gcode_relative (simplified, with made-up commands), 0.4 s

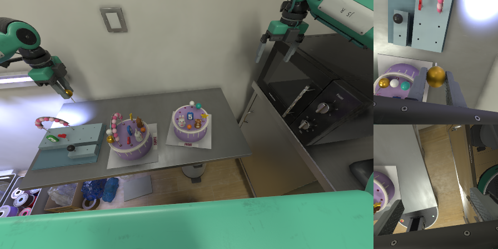R 653 -378 349, 0 1 -100, 0 -100 -1, 110. L 604 438 264, 0 0 -100, 100 7 0, 29. Base. Camera 130 -4 632, 61 -4 -79, -7 -100 0

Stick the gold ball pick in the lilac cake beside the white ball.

T1 G91 G1 X-0.1 Y-0.3 Z0.0
T2 G91 G1 X8.5 Y-74.6 Z41.6 A0.0 B0.0 C-1.0 S24.4
